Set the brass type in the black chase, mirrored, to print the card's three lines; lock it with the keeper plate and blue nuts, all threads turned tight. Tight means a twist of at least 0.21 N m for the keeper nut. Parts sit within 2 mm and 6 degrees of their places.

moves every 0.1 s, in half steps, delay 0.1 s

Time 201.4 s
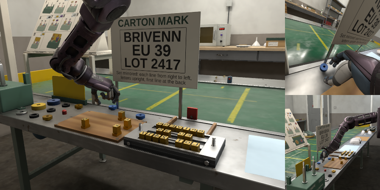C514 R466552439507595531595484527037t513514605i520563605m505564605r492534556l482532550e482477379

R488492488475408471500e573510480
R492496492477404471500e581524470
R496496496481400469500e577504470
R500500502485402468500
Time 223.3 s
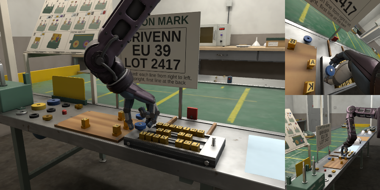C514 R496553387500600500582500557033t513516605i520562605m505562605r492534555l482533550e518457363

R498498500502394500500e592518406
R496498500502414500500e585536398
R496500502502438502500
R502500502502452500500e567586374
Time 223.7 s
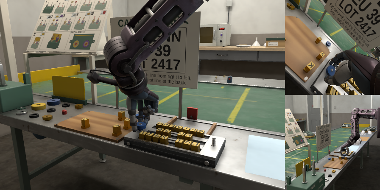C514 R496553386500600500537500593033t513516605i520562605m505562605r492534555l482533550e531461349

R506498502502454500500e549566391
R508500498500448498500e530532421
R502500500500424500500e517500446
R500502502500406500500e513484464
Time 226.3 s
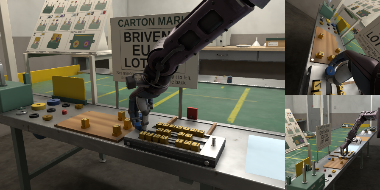C514 R496553387500600500465500594022t512519604i520553605m505555605r492534552l482534547e542477321

R500498500500612498500r500500498l500500498
R500500500502616498500e473564537
R498500500502596500500t501512497m500492497r500500498l500501498e475534555
R494500500502568500500e480468588
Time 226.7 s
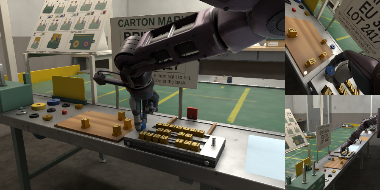C514 R496553387500600500539500592022t512520604i520554605m505556605r492534550l482534545e538490325

R494500500500550500500e477404619
R498500498498544498500m499491497r500501499l500501499e463384627
R500498498496544498500e449406609
R500500496496556500500e433418602
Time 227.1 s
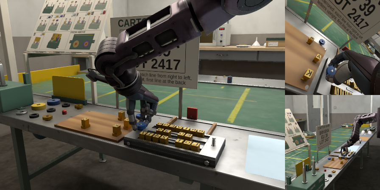C514 R496553387500600501566499575021t511521604i520554605m506556606r492534548l482535544e534476343

R502500496498582500500
R500498496498604498500t503511498r500501499
R498498498498614498500t501510498i500496499m500492497e420470568
R498500498500616500500t501511498i499495499e443482545
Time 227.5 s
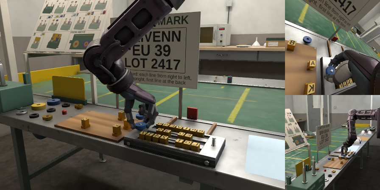C514 R497553387500600500598499521021t513521604i520554605m505556605r492535548l482535543e515462365

R498500498500616500500t500512497r499501499e459496529
R496498498500614500500e478506515
R496498498498614502500e490512508
R496500498500614502500e500510500
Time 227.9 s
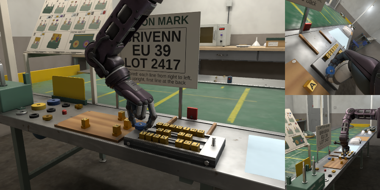C514 R497553387501600500582499443021t513521604i520554605m505556605r491536547l482535543e510462369

R496500498500614500500
R494500500500614500500e520520487
R494500500500614502500
R496500500502614502500
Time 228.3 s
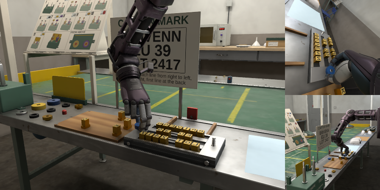C514 R497553387501600499515499401021t513522604i520555606m505557606r491536547l482535543e513466366

R496500500502614502500t500510498i499493498m499490497
R496500502500614500500
R496500502500616500500
R496500502502614500500e564506428
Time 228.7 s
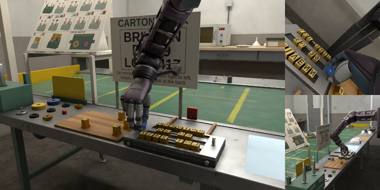C514 R497553386500600499438499421021t514521604i520555605m505556606r491536547l482535543e524469357

R498500502502614500500t498510497m500491497e568512410
R498500504502614500500
R500500502502614500500e552500411
R500498502502608500500
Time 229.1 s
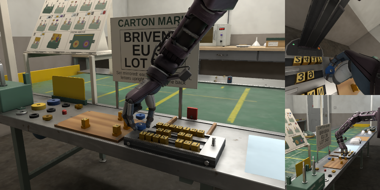C514 R496553386500600499402500480021t514521604i520554605m505555606r491536547l482535543e533470345

R500498502504590500500t497511498m500492497e530494437
R500498504504564500500
R500498504504532500500
hold
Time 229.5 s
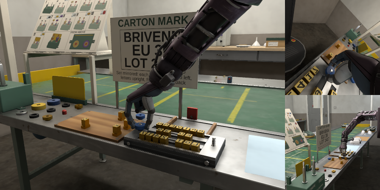C514 R496553386499600499411500545022t513520605i520554605m505555606r491536547l482535543e540467332

R500498502502500500500
hold
Rt498510498i499496499m500494498
R500498502502488498500t499504499i500499499m500498499
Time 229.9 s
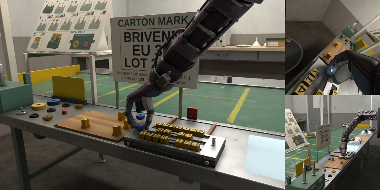C514 R496553386499600500412499547022t513520605i520554605m505555606r491536547l482535543e540468332

R500500502502474498500t500499500i500501500m500501500
R500500504502452498500t500497500i500503500m500503500
R500500502502430498500t499495500i500504500m500505500
R498500500500408498500t499495500i499507500m500506500r500500501l500500502
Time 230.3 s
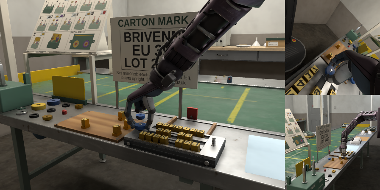C514 R497553387499600500405499532026t514518605i521556605m505557606r491536547l482535543e539470333

R498500498500396500500t499498500i499506500r500498505l500498504
R498498500500390500500i500503500r500499504l500499503
R498498500500390500500t500502500r500499506l501498504
R496500498500388498500i500499500r500499504l500500502e442492583
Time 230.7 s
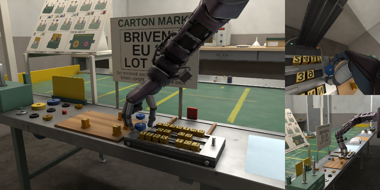C514 R497553387499600500411499454035t512515605i520563605m505563606r491535551l481534546e530475349

R496500498500388498500r500499504e434468584
R498498500500388498500r500500502l500500501e432460576
R500498500500388498500r500500501e434462564
R500498498500388498500
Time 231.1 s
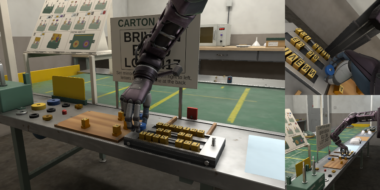C514 R496553387499600500470499405033t513517605i520562605m505563606r491534555l481534548e517468363

R500498498500388498500l501500501e455472537
R498500498500388498500
R496500500500390500500
R496500498500390500500e470464517
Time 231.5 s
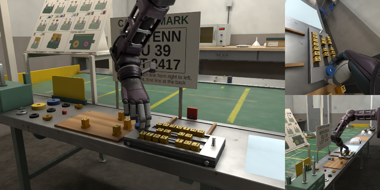C514 R497553387500600500547500412033t513517605i520562605m505563606r491534555l482533549e509463369

R498498498500388500500l500499501
R498498498500388498500e490472504
R498498500500392498500
R498500500500390500500e520486487
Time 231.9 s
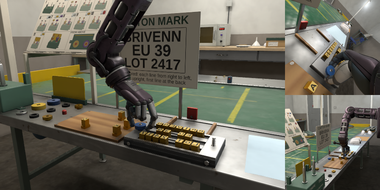C514 R497553387500600499593500462033t513517605i520562605m505563606r491534555l482533550e506458371

R498498500500390502500e541498473
R498498500502390500500e559510460
R498500500502390500500e578518442
R498500500502390500500e590522422
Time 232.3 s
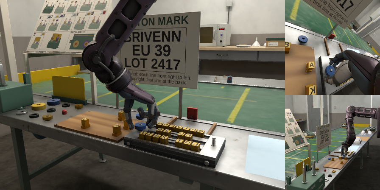C514 R497553387500600500588500547033t513517605i520562605m505563606r491534555l482532550e517457363

R500498500502392500500e590524406
R496500500502410502500e587540394
R494500502502434502500
R502500502502450500500e567588370
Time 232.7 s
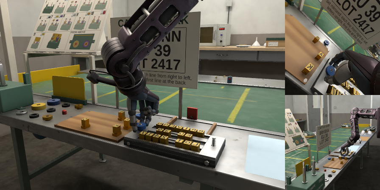C514 R496553386500600500538500593033t513517605i520562605m505563606r491534555l482532550e535465343

R506500502502454498500e547566393
R508498500502448500500e526530425
R502498502500424500500e517496448
R500502500498408500500e513480466
